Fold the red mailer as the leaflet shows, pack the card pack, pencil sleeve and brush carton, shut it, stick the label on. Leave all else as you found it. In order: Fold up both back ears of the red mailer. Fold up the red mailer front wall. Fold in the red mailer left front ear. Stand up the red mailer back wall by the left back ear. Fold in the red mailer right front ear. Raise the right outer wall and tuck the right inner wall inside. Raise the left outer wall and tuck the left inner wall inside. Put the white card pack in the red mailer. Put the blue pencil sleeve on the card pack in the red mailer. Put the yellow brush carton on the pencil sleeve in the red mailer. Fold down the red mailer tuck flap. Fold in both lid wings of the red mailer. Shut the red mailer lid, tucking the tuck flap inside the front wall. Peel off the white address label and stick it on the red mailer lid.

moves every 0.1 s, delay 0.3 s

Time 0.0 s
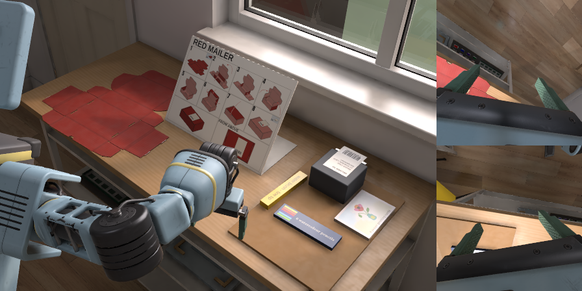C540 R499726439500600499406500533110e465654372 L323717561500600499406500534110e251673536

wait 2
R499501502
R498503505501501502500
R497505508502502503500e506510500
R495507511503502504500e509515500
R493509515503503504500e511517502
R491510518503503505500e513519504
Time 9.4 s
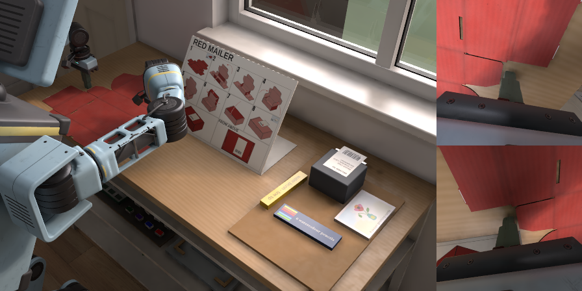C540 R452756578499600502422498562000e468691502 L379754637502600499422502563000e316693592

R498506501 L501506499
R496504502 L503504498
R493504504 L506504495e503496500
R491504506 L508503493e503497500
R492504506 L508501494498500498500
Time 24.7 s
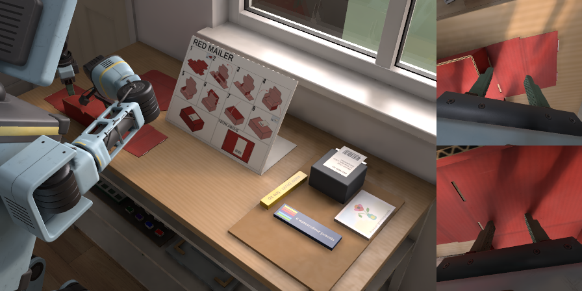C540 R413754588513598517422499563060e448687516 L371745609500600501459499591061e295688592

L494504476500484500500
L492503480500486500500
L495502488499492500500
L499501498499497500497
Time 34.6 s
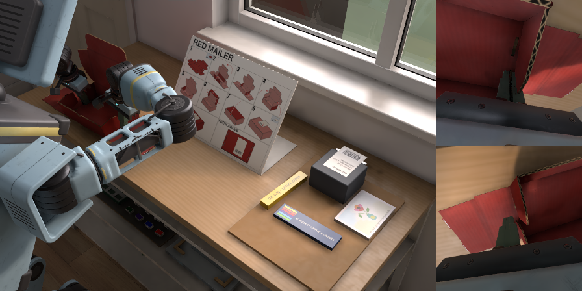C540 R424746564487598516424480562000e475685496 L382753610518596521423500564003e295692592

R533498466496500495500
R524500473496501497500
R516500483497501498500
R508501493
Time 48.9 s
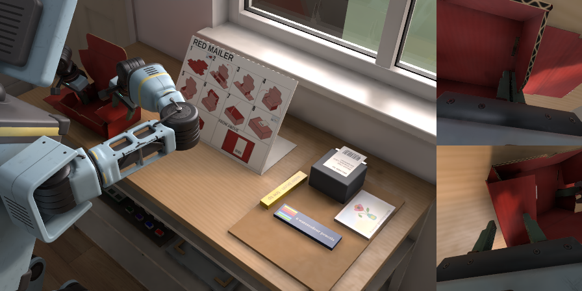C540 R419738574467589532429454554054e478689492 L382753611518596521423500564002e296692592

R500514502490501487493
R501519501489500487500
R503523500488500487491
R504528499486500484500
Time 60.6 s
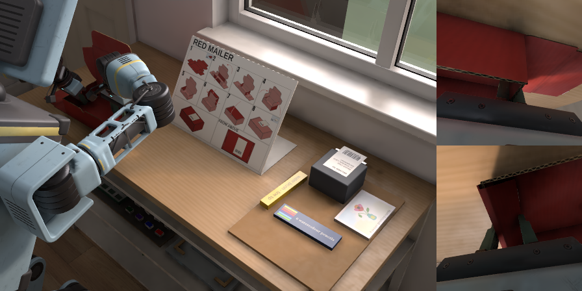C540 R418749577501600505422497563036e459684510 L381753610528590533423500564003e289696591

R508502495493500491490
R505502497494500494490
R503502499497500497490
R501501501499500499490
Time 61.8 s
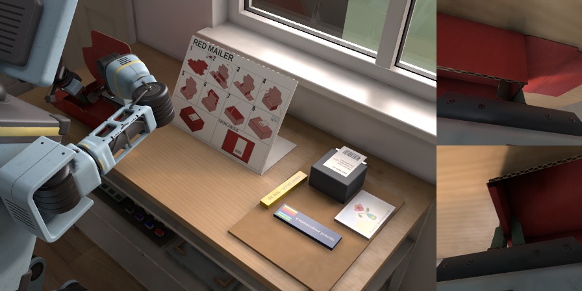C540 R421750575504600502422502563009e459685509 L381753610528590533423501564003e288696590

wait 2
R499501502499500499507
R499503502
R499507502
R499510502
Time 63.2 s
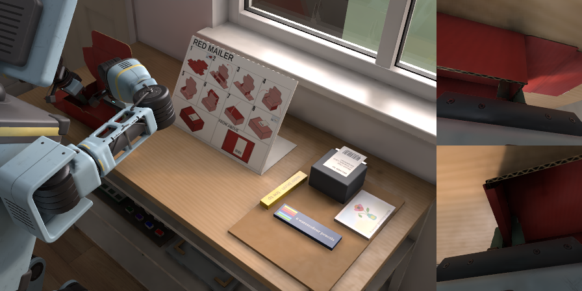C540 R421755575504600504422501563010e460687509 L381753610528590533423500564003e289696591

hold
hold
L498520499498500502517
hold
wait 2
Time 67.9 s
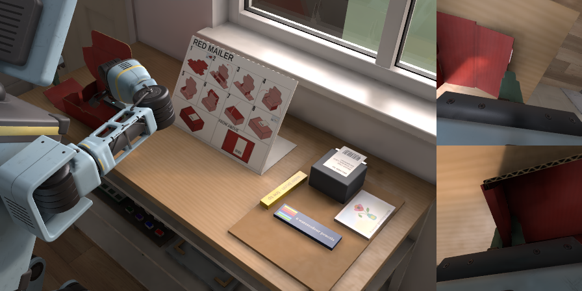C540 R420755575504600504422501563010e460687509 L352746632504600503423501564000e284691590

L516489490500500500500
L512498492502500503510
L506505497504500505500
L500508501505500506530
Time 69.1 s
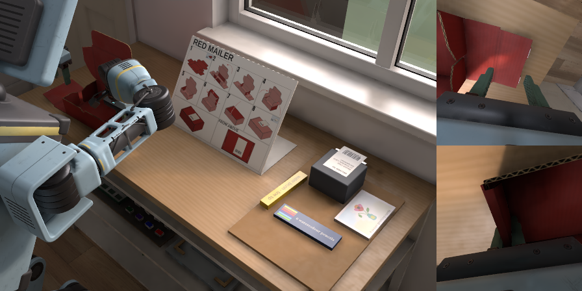C540 R420755575503600504422500563010e459687509 L360738625497600508423493564060e290687591

hold
hold
L498502505500500500491
L494504508500500500472
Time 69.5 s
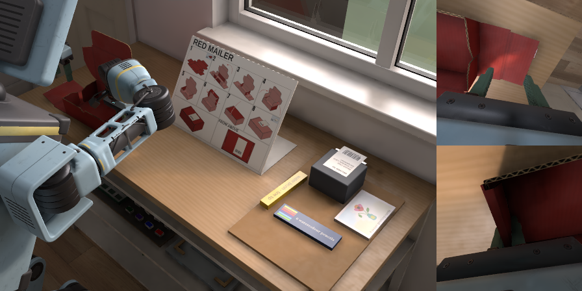C540 R420755575503600504422500563010e459687509 L363734623501600505423498564060e291684591

L488505511
L485506514500500500460
L483508516500500500460
L481511517500500500460
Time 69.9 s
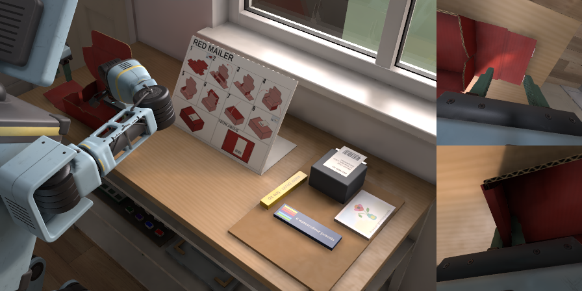C540 R420755575503600504422500563010e459687509 L361735624501600505423498564060e290685591

L479521519500500500466
L479532519e489509497
L487537511
L497533503
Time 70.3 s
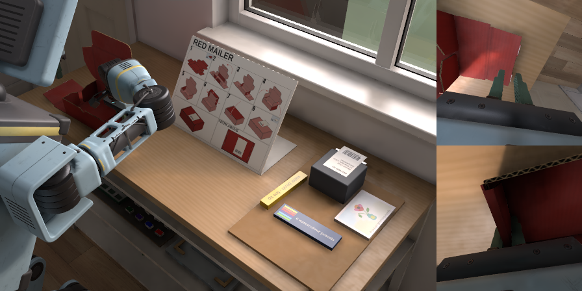C540 R420755575503600504422500563010e459687509 L354738631501600505423498564013e286687590

L506522496
L510507494
L509496494
L507491495498500498500
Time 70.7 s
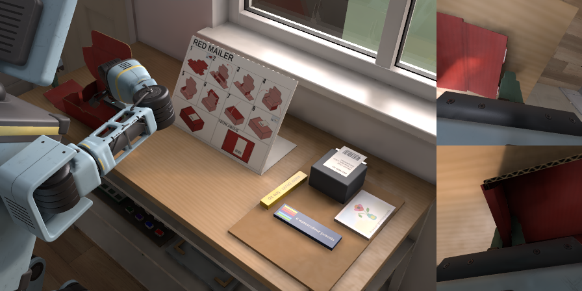C540 R420755575503600504422500563010e459686509 L349752634501600505423498564000e284691590

L508489495497501497500
L509487494496501496500
L511485493496501496500
L512485492497500496500
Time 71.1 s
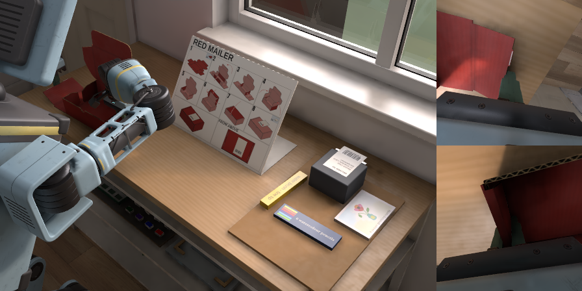C540 R420755575503600504422500563010e459686509 L352750632503600504423499563000e285692590

L514486490498500498500
L515487490e508492502
L515491490500500501500e509492502
L513494491502500503510
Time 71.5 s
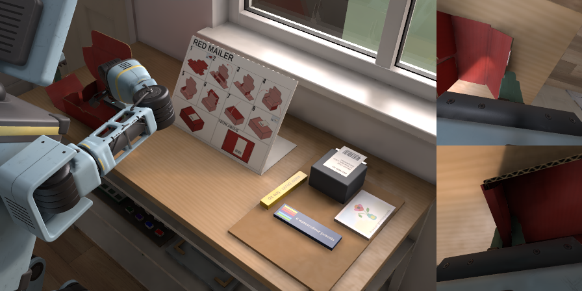C540 R420755575503600504422500563010e459687509 L356743629508600500423506564000e285690590

L507497496504500505500
L501498501505500506524
L497504504504500505500
L496508505503500504526
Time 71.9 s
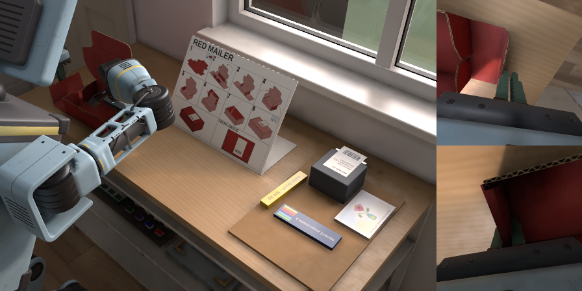C540 R420755575503600504422500563010e459687509 L361739625504600502423502564010e288687591

L497502504
L501493500500500501516
L509487494498500498500
L514485490496501496500
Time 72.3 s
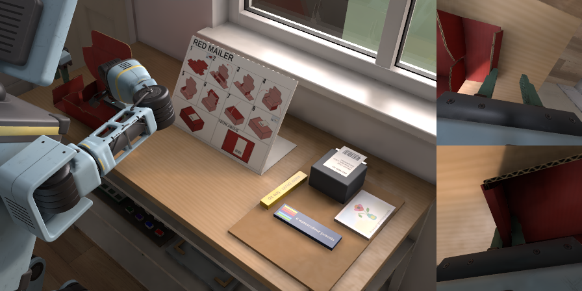C540 R420755575503600504422500563010e459687509 L359740626498600508423493563049e290687591

L511490494
L505497499499500499500
L501501501
hold
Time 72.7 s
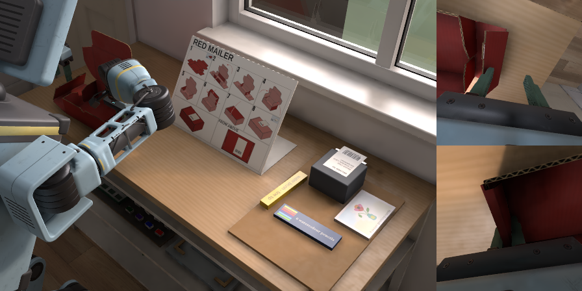C540 R420755575503600504422500563010e459686509 L363734623501600505423497564060e291685591

hold
hold
L512500492495500495500
L524499483491500489500e501501500
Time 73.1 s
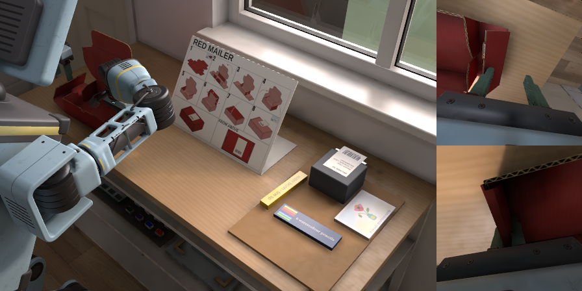C540 R420755575503600504422500563010e459686509 L363734623501600505423497564060e291685591

L529503479488500485500e499506500
L527508480487500485500
L521511484489501487500
L517508488492501490500
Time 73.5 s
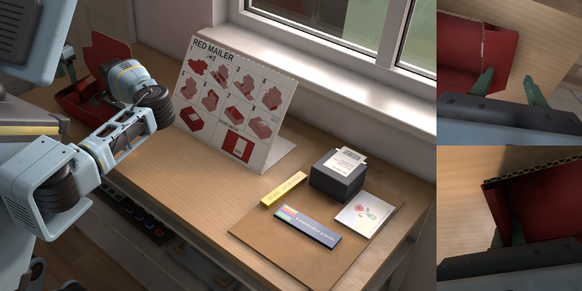C540 R420755575503600504422500563010e459686509 L370733618511599497424511564060e292685591

L514506490493500492500
L513507490493500493494
L511506492495500494500
L508507495497500497493
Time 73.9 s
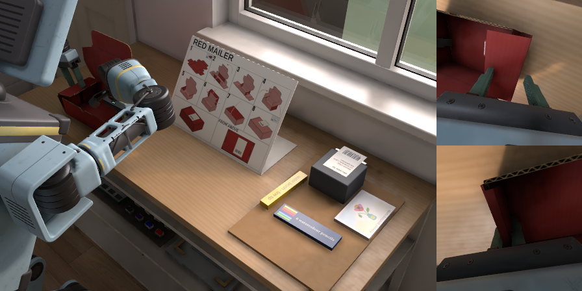C540 R420755575503600504422500563010e459687509 L378736611528594482428533561060e291690591

L505508498502500502500
L504510499505500507500
L502508500505500506500
hold
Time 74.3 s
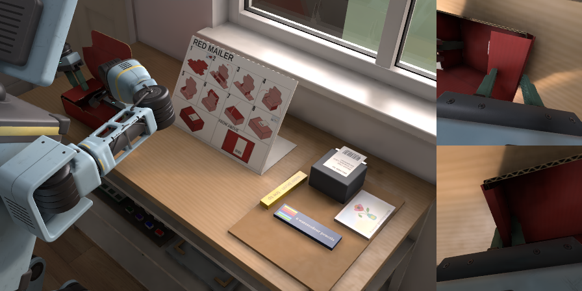C540 R420755575503600504422500563010e459687509 L382738607534591477430541559047e291694591

hold
hold
L500502502500500501495
L500504502502500503500
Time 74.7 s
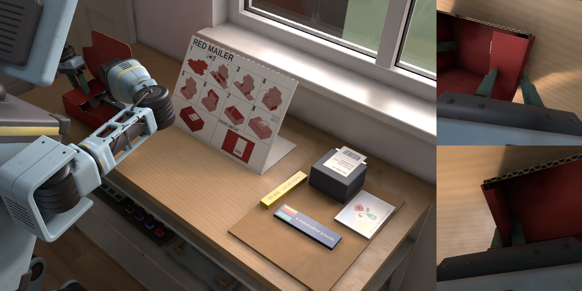C540 R420755575503600504422500563010e459687509 L383740607529594482428534561047e294693592

L500507501504500504500
L500508501504500505497
L500508502504500505500
hold
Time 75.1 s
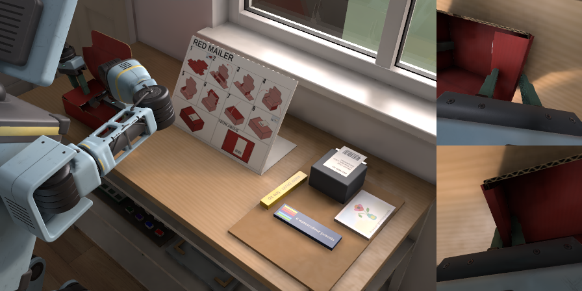C540 R420755575503600504422500563010e459687509 L383741607526595484427531561042e294693592

hold
hold
L500505501503500504500
L500508502506500508497
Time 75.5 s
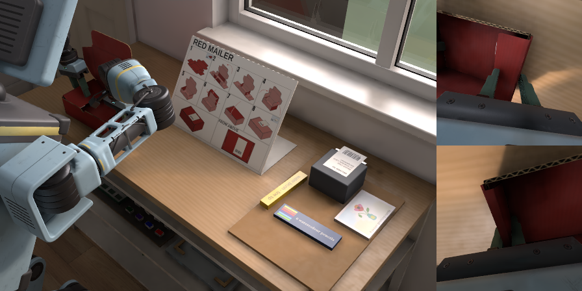C540 R420755575503600504422500563010e459687509 L382743607521597488426524562039e296692592

L500509502507500509500e512493501
L500509502506500508500
L499510502506500508500
L499511502506500508497
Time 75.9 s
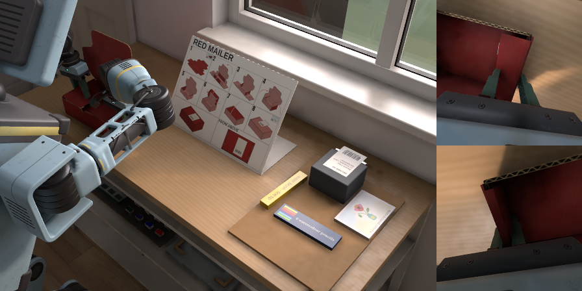C540 R420755575503600504422500563010e459687509 L382744607514599494424515564036e299692592

L499511502506500507500
L498510503506499507490
L494507506507500509500
L493506507507500510490
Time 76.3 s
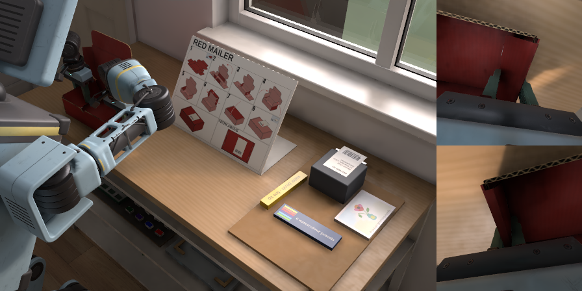C540 R420755575503600504422500563010e459687509 L382749607502600504423499564033e304690592

L494504506505500508490
L497503503503500505490
L498501502501500502490
L500500501500500501492
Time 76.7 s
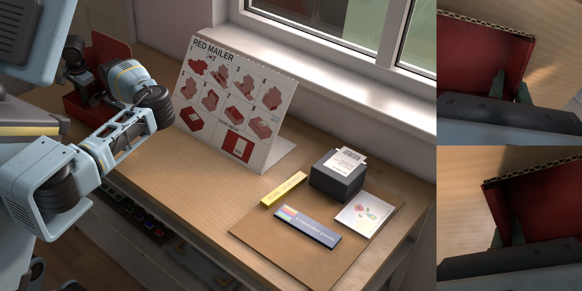C540 R420755575503600504422500563010e459687509 L379749609492599513423486563020e307689592

L501499501498501499492
L501499500497501497493
L501500500497500496494
L501500501497500497495
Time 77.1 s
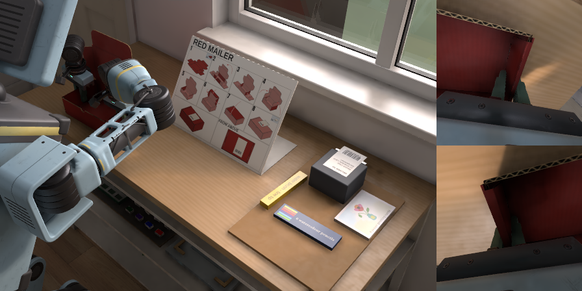C540 R420755575503600504422500563010e460687509 L379749610493599511423488563013e307689592

L501500501499500500495
hold
hold
hold
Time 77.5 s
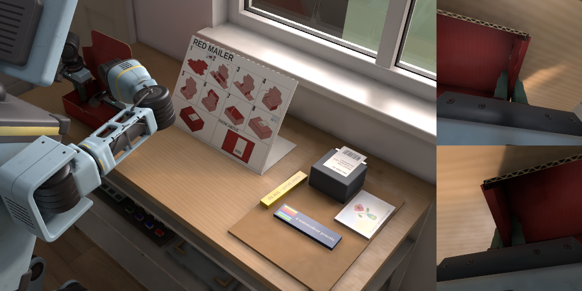C540 R420755575503600504422500563010e460687509 L380749609502600504423499564008e303690592

L501501501501501501507
L501503501
L501506501e503498500
L501509501
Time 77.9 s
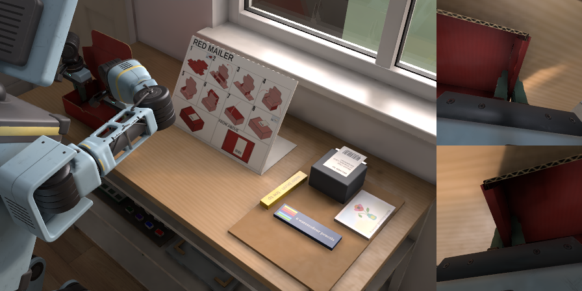C540 R420755575503600504422500563010e460687509 L380749609501600505423498564008e303690592

L500514501
L500518501
L500521500500500502507
L500522500
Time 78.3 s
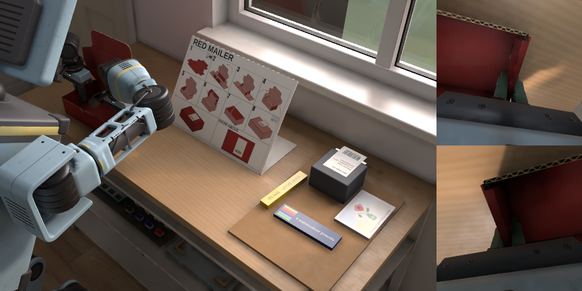C540 R420755575503600504422500563010e459687510 L380749609502600505423499564009e303690592

hold
L500513500
hold
hold
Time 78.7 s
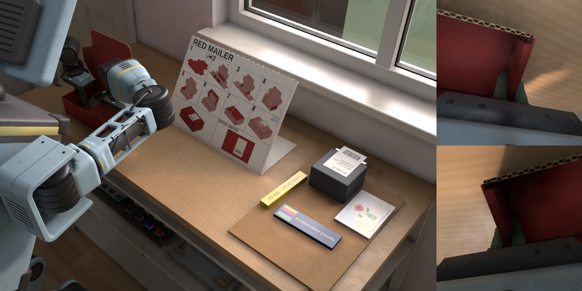C540 R420755575503600504422501563010e459687510 L380753610503600505423499563009e302692592

hold
hold
L500504500501500503510
L500498500501500503504
L501491499
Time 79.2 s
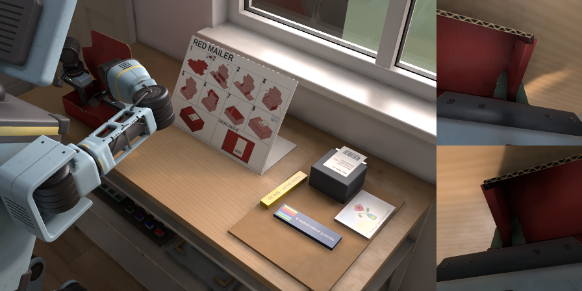C540 R420755575503600504422500563010e459687510 L380753610503600505423499564009e303692592

L500484502
L501478502500500500500
L501478502
L500485501e501488500
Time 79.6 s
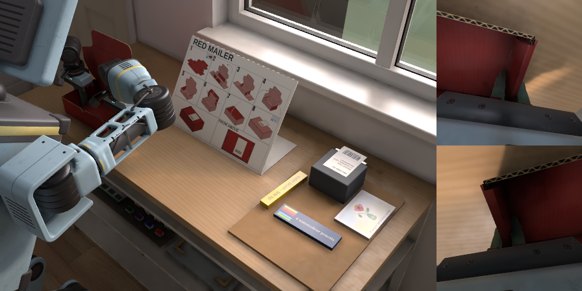C540 R420755575503600504422500563010e460687509 L380751609501600505423497564014e303691592

L500495501e501493500
L500500501500501501497
hold
L501501501500500500497
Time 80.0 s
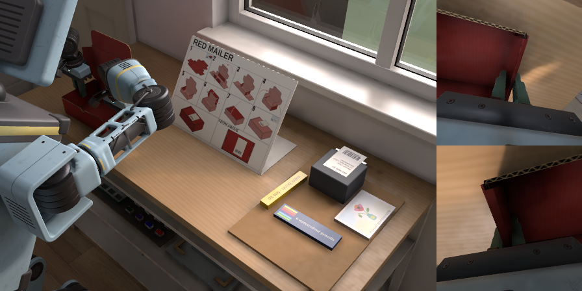C540 R420755575503600503422500563010e459687510 L380744609501600505423497564014e303687592

hold
L501501501500500500497
L501502501
L501507501
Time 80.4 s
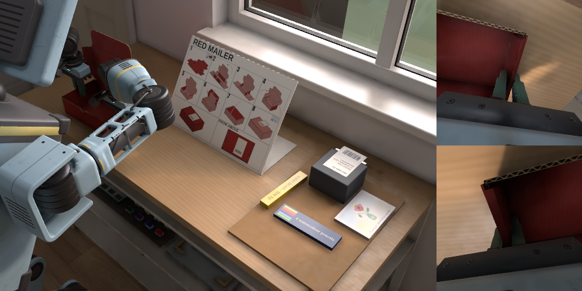C540 R420755575503600503422500563010e459687510 L380744609501600505423497564012e303687592

L501513501
L500518501
L500523500
L500524500
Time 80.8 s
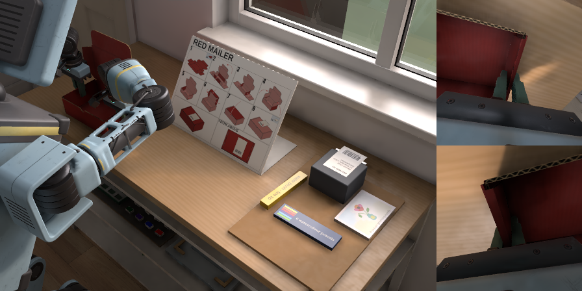C540 R420755575503600503422500563010e459687510 L380744609502600505423498564011e303687592

L501524500500501502497
L501524499
L501522499
L500522499
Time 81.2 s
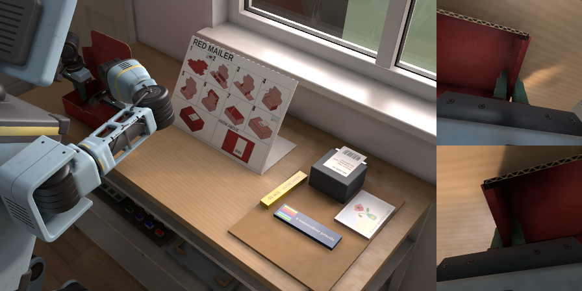C540 R420755575503600503422500563010e459687510 L379749610502600505423498563010e303690592

hold
hold
hold
hold
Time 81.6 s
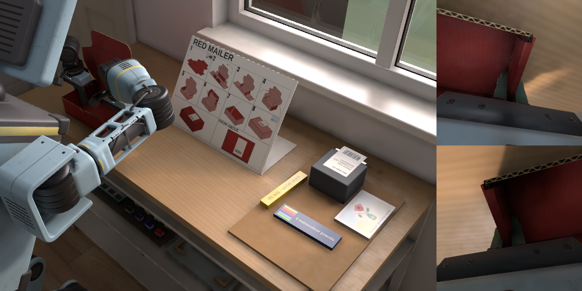C540 R420755575503600503422500563010e459687510 L380753610503600505423499563009e302692592

hold
L500507499500500503504
L500501499
L500493499
L501484501
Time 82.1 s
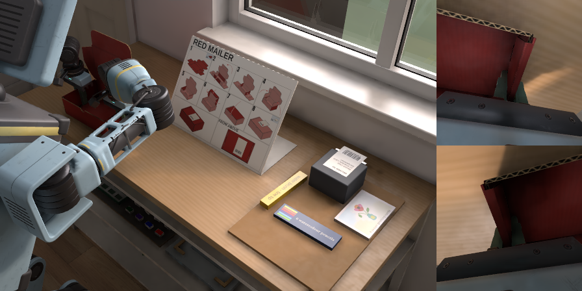C540 R420755575503600503422500563010e459687510 L380753610503600505423499564010e303692592

L501479501e502486500
L501479501
L501485501
hold
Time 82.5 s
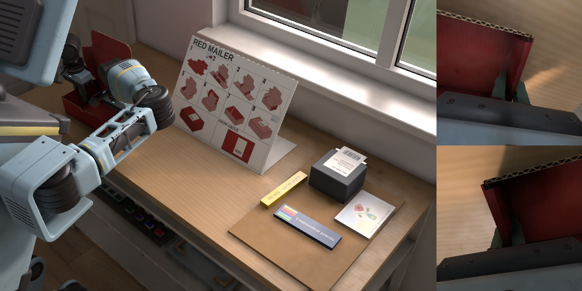C540 R420755575503600504422500563010e459687510 L380749609501600505423498564014e303691592

hold
L500501501500500500497
hold
L500501501500500500497
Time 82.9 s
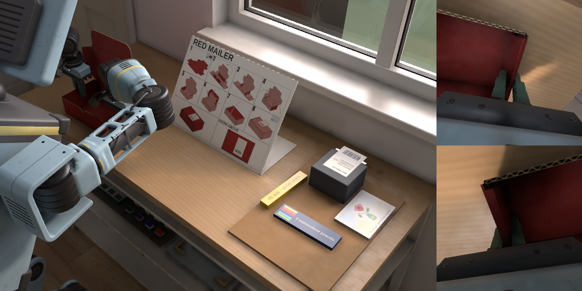C540 R420755575503600503422500563010e459687510 L380744609501600505423497564014e303687592

L501501501500501501497
hold
hold
L501502500
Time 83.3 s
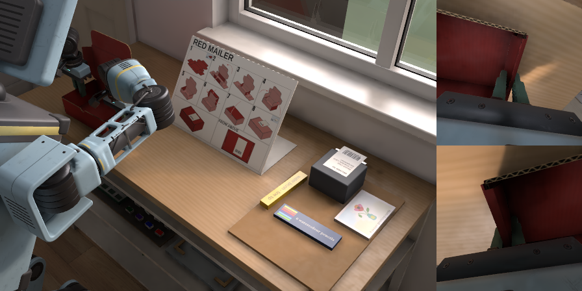C540 R420755575503600503422500563010e459687510 L380744609501600505423498564012e303687592

L501506500
L501512500500500500497
L500518500
L501523500500500501500
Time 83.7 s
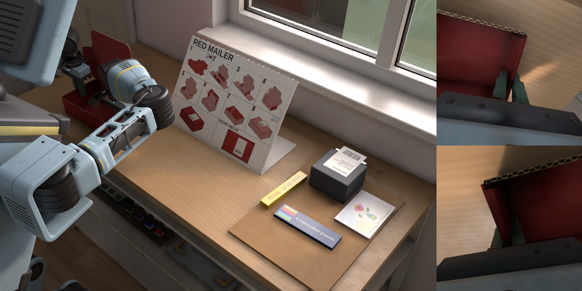C540 R420755575503600503422500563010e459687510 L380744610501600505423497564011e303687592

L501525500
L501525499
L500525499
L500523499
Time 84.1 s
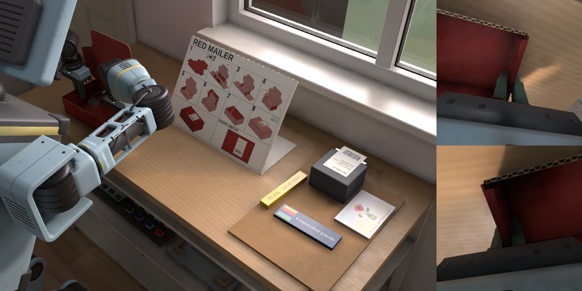C540 R420755575503600503422500563010e459687510 L379747610502600505423498563010e303689592

L500519499
hold
hold
L501504499501501503504
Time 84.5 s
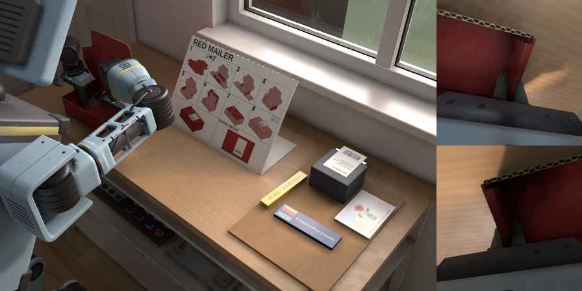C540 R420755575503600503422500563010e459687510 L379753610503600505423499563010e303692592

L501498499
L501490499
L501482501501500501497e501488500
L501476501e501485500
L501476501500500500500e501487500
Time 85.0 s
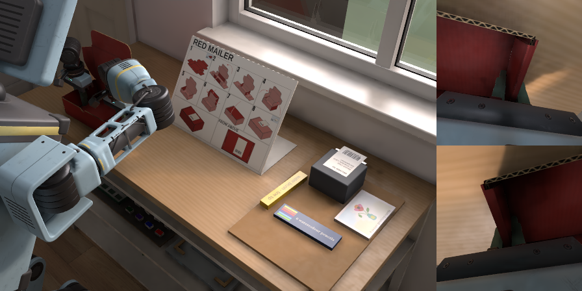C540 R420755575503600503422500563010e459687510 L380753609501600505423498564014e303692592

L501484501
hold
hold
L500499501500500500496
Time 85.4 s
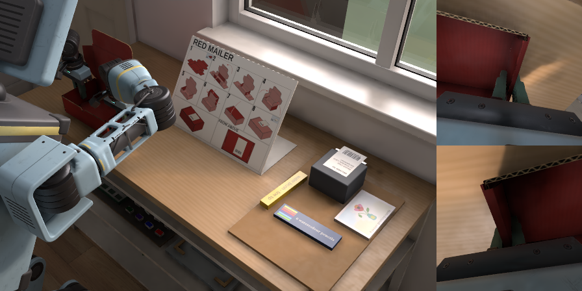C540 R420755575502600504422499563010e460687509 L380745609501600505423497564012e303687592

hold
hold
hold
L501501501500500501497
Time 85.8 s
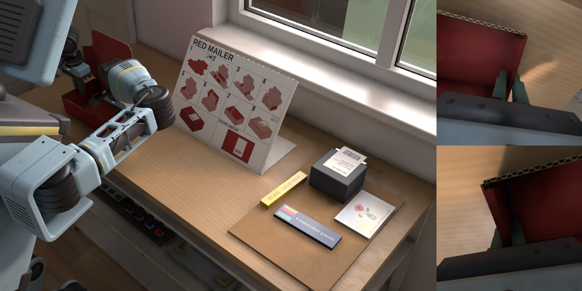C540 R420755576503600504422500563010e460687509 L380743609501600505423497564012e303687592

L501505501
L501510500500500501497
L501513500
L502515500
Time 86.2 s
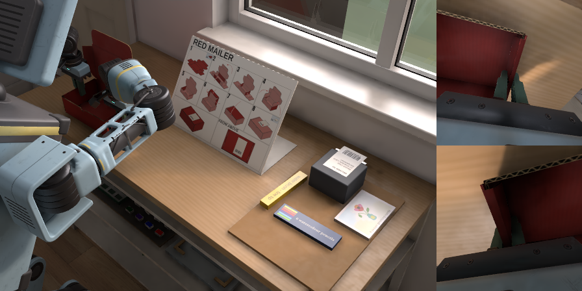C540 R420755576503600504422500563010e460687509 L379743610501600505423498564009e303687592

L501520500
L501525500
L501528499
L501530499500501503504
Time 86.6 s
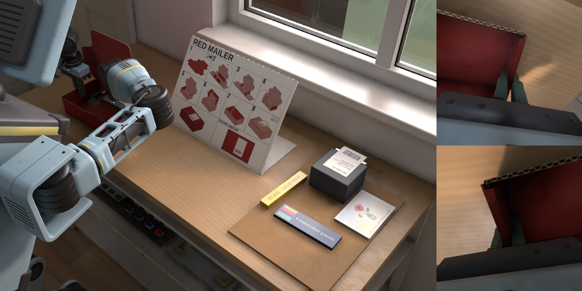C540 R420755576504600503422501563009e459687510 L379744610502600505423498563008e303688592

L500531499
L500531498
L500531498
L500527498
